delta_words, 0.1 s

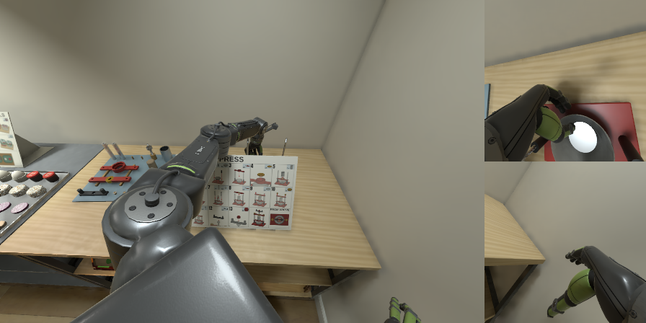R 355 574 27, 46 81 36, 64 -58 50, 96, tips 15 -12 123, 21 106 124, 4 106 125, -13 107 122, -28 104 102. L 87 595 645, 24 88 -42, 45 -48 -75, 28, tips 15 -25 124, 25 -68 125, 6 -67 126, -10 -41 60, -22 -40 55. Base. Head 51 43. Camera 646, 0 68 74, 100 0 0

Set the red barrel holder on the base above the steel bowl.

R right 0t500500500i500500500r500500500 L right 0 tipaway 0 open 1t500500500i500499500m500500500r500502504l501501502 B500500500 E499500
